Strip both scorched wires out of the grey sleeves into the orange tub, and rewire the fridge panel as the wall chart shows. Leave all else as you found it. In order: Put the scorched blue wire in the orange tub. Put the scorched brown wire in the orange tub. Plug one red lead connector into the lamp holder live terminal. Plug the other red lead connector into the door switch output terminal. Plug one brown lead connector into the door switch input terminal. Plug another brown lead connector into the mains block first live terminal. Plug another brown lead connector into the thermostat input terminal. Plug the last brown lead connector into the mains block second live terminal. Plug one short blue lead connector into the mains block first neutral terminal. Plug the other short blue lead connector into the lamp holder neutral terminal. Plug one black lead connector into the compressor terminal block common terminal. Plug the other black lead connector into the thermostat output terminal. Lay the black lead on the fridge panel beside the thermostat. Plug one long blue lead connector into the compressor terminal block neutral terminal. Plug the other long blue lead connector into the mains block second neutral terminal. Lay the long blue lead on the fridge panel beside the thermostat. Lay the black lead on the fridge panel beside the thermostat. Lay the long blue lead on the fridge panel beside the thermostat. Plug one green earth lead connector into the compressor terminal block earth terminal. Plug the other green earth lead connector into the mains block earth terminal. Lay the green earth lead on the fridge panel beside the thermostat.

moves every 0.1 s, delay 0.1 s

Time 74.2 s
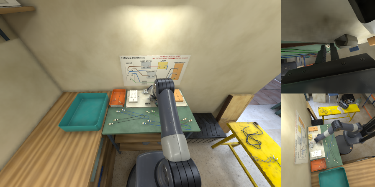C545 R562678375563564457557499582015e531580341 E500545

hold
R500500499500499501485
hold
hold
hold
hold
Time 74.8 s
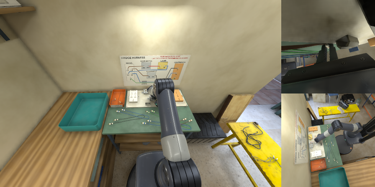C545 R562678375563565457556500583010e531580341 E500545

hold
R495481503504504505500
R488463507508508510500
R478459511512511514500
R469467514513513516500
R464472517515513517500
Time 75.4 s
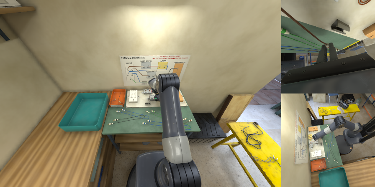C545 R552663380543582461568499573010e533567334 E500545

R462475519516513516500
R460480520517514515500
R458485521518514515500
R457492521519513514500
R455496522520513513500
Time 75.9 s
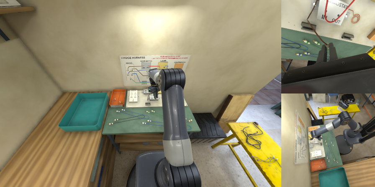C545 R530653392510598485585500553010e532557326 E500545

R456499522520513511500
R457500521520513510500
R456501521521513510500
R456501521522513509500
R455503522523514507500
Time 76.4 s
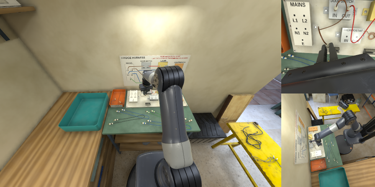C545 R506653404493597523595500530010e525552321 E500545

R457505522522514506500
R461508520521512504500
R463509519520511503500
R465511518518510503500
R467514518516508502500
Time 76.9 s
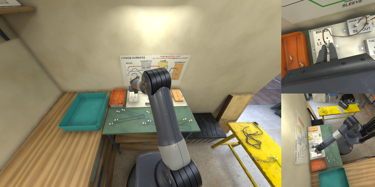C545 R485657416496581558600500507010e513556321 E500545

R475517517511505501500
R487516514
R496512509
hold
hold
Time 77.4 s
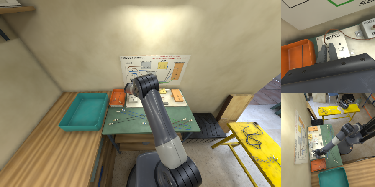C545 R478664423498575566600501502010e507565326 E500545

R501499499
hold
R502501499
R502503500501500500500
R502505500
R501505500
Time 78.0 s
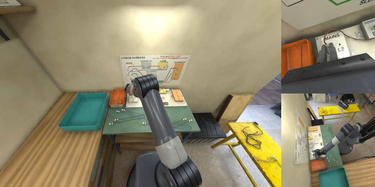C545 R478666423498575566600501503010e507566326 E500545

R501504499
R501505499
R501505500
R501505500
hold
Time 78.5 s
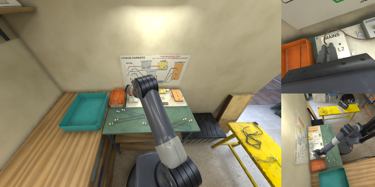C545 R478667423498575567600501502010e506567327 E500545

hold
R501506500
R501509500
R501512500
R501514500
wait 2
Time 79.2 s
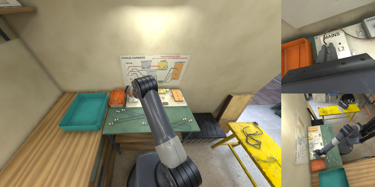C545 R478668424498574568600501502010e506568328 E500545

R501504499
R501499499
R501498499
hold
hold
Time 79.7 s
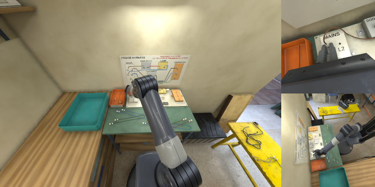C545 R478668423498575566600500502010e506567327 E500545

hold
R501499499500500501514
hold
hold
R501500499
R501496498500500500504
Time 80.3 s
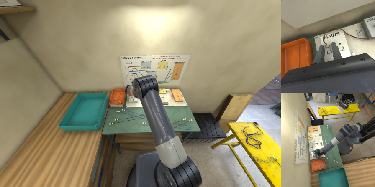C545 R478668423497575566600501502024e506567327 E500545

R501480489499499500500
R503464479497496499500
R509464475493492499500
R516475476489488499500
R524487478487486498500
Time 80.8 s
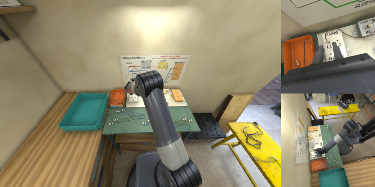C545 R480655414493580560599500511028e513554319 E500545

R531497480487486497500
R535501481487486497500
R537502480487485496500
R535501480488485496500
R535501480488486495500
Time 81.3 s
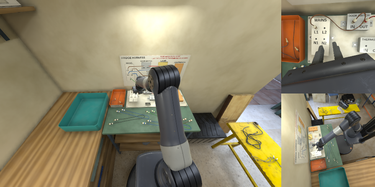C545 R497654404485592536593500538028e524549317 E500545

R536502481489486494500
R535502482489486493500
R536502481489486492500
R535502481490486492500
R535501481491486492500
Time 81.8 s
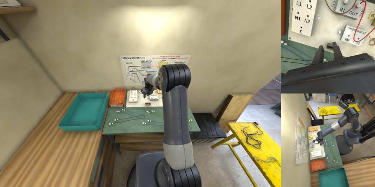C545 R517655393490599513579500561028e532548318 E500545

R535501481491486491500
R536502480491486490500
R535502480492486490500
R536502481492486490500
R535502481493486489500
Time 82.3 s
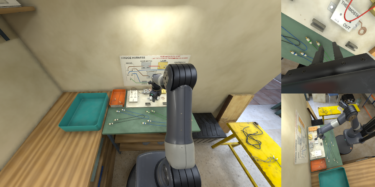C545 R534657384504600497562500579028e535548318 E500545

R535502481494487488500
R536501480494486488500
R535502480494486488500
R534502481495486488500
R535501482496486488500
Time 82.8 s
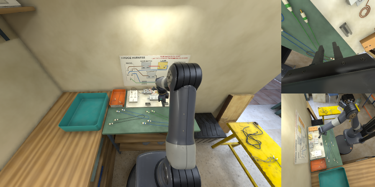C545 R555658372530595489536500593028e539546316 E500545

R535501481497487488500
R535502480498486488500
R534502481498486487500
R535502481499486487500
R535502481500486487500
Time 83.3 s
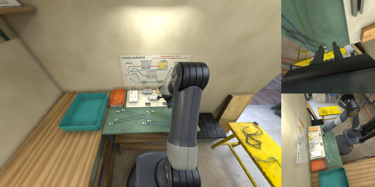C545 R575660362553584495510499599028e542543313 E500545

R535501480500486487500
R535501481501486487500
R536502481502486487500
R535502481502486487500
R533504482503487487500
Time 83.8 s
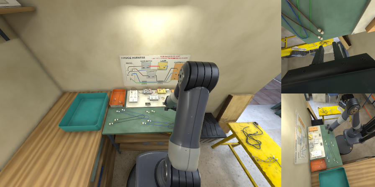C545 R592661353570571511486499599028e546543311 E500545

R529508484503488489500
R519515489502491493500
R508518495502495496500
R502511499
hold
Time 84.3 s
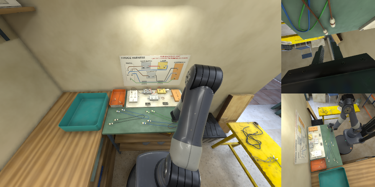C545 R605668346577557528467499594028e556551318 E500545

hold
R503509502500499500490
R505517504
R504518503
R502515502500499500500
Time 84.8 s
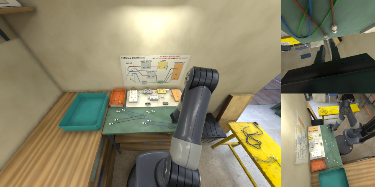C545 R606673347577557528466499594018e559556323 E500545

R501512501
R501509500
R500505499
hold
hold
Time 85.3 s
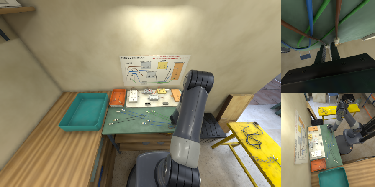C545 R607678348577557529465499594018e560560326 E500545

R500500499500500500482
hold
hold
hold
hold
hold
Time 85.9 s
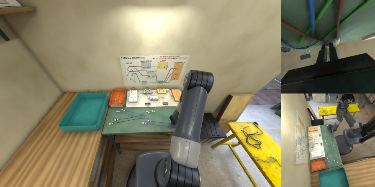C545 R607678348577557529466499594010e560560326 E500545

hold
R497478499500502502500
R494457497499504504500
R487451492497508507500
R480454489497511510500
R475456488497512512500
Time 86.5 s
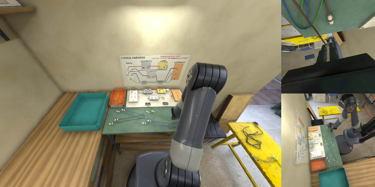C545 R601658345573565519476499597010e551540307 E500545

R474457488497513513500
R474457488498513513500
R474457488499513514500
R474456488499513514500
R474457488499512513500
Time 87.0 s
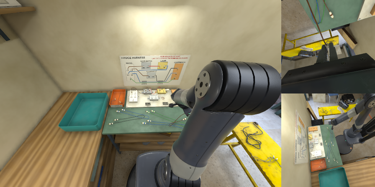C545 R586634339557582502500498600010e542527278 E500545

R475455488499512513500
R477455489500513513500
R480457490501512512500
R484462491501510511500
R488469493501509509500
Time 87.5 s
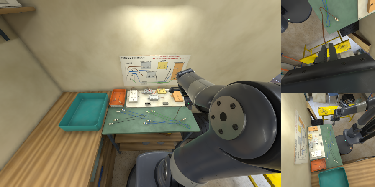C545 R575613334538592494519498598010e539525262 E500545

R491474495501508507500
R492476496501507506500
R492476496501506506500
R493475496
R493476496500502502500
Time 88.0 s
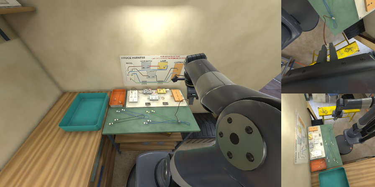C545 R569597331525597493531499595010e538525254 E500545

R493478496
R494481497
R497488498
hold
hold
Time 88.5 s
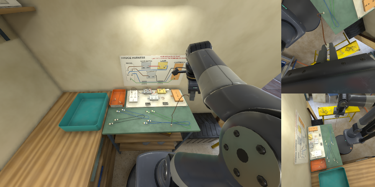C545 R567589330524597493532499595010e537525251 E500545

R500500500
R500500500
hold
hold
hold
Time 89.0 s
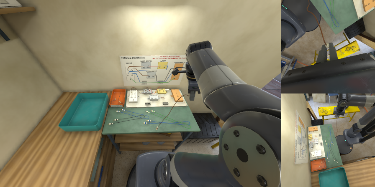C545 R567589330524597492532499595010e537525252 E500545

hold
hold
hold
hold
hold
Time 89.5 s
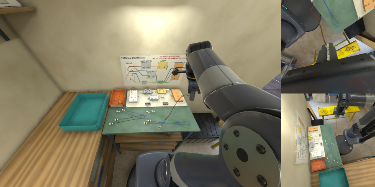C545 R567589330524597492532499595010e537525252 E500545

hold
hold
hold
hold
hold
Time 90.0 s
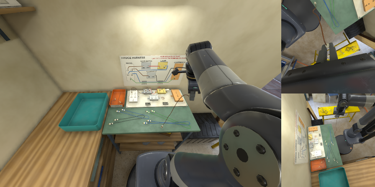C545 R567589330524597492532499595010e537525252 E500545

hold
hold
hold
hold
hold
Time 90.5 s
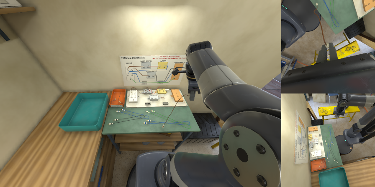C545 R567589330524597492532499595010e537525252 E500545

hold
hold
hold
hold
hold
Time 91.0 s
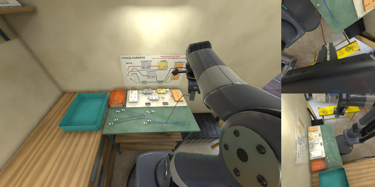C545 R567589330524597492532499595010e537525252 E500545

hold
hold
hold
hold
hold
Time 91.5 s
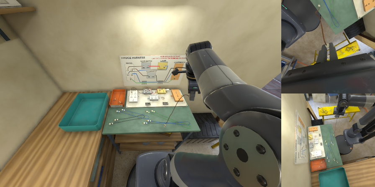C545 R567589330524597492532499595010e537525252 E500545

hold
hold
hold
hold
hold
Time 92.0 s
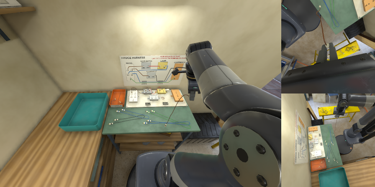C545 R567589330524597492532499595010e537525252 E500545

hold
hold
hold
hold
hold
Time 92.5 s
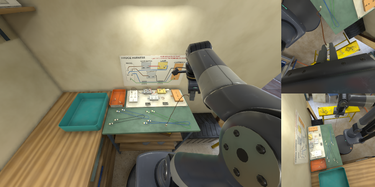C545 R567589330524597492532499595010e537525252 E500545

hold
hold
hold
hold
hold
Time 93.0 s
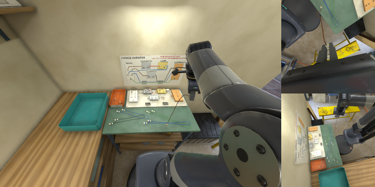C545 R567589330524597492532499595010e537525252 E500545

hold
hold
hold
hold
hold
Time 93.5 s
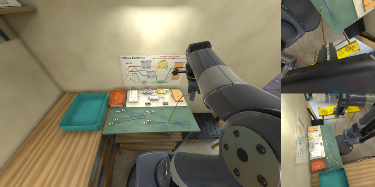C545 R567589330524597492532499595010e537525252 E500545

hold
hold
hold
hold
R508500510
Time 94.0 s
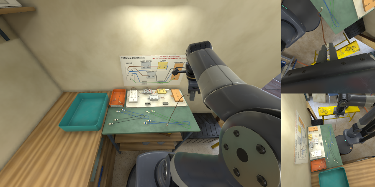C545 R567589330524597492532499595010e537525252 E500545

R515500519
R517500523
R517500522
R517500522
R517500521
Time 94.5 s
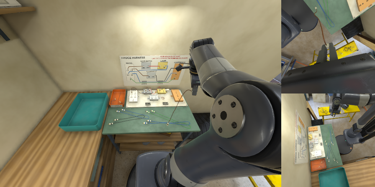C545 R575589341524597492532500595010e540525265 E500545

R517501522
R517502522
R515506522
R511511521
R506517517
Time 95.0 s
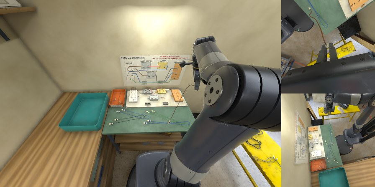C545 R583591353524597492532500595010e545527278 E500545

R502522513
R497524509
R493526509
R483526516501501502500
R473524524502504504500
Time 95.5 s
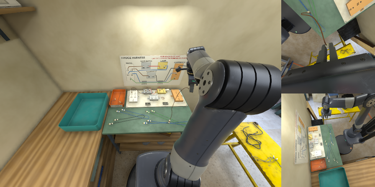C545 R580605361523597492533500594010e546530286 E500545

R467525530504509509500
R465526531506513514500
R464526532508515516500
R464526532510516516500
R464526532510516515500
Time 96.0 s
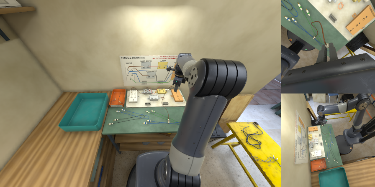C545 R561620378499600501554499584010e547535299 E500545

R464527531511516515500
R466529529512515514500
R468532527513515513500
R471535524513516512500
R474538521514516511500
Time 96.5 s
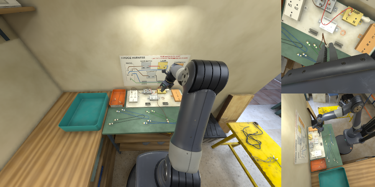C545 R543637394478594525577500564010e546540307 E500545

R476540519514514510500
R478541517514514509500
R481539516513513508500
R484535515510510505500
R489528513506506502500
